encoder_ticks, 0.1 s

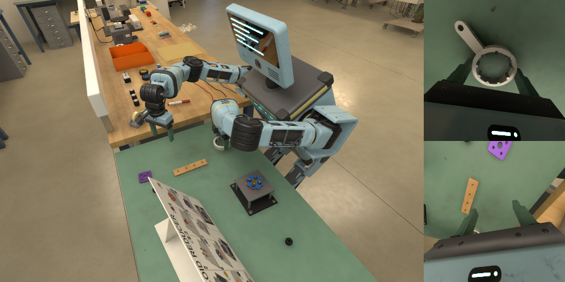R joints 142 13 -99 60 -71 96 9, 618 -93 167, 0 0 -100, 61 -80 0, 76. L joints 139 -3 -103 107 103 -73 102, 341 -84 18, 0 1 -100, 8 100 1, 89. Torso joints 339. Base. Camera 714 683 809, -28 -68 -68, -90 42 -5
3665,2192,922,2729,1244,3140,2155,76,3631,2014,879,3267,3223,1220,3205,89,339,0,0,2048

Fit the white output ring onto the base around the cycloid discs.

3665,2192,922,2730,1244,3140,2156,76,3640,2018,893,3266,3236,1208,3201,79,339,0,0,2048
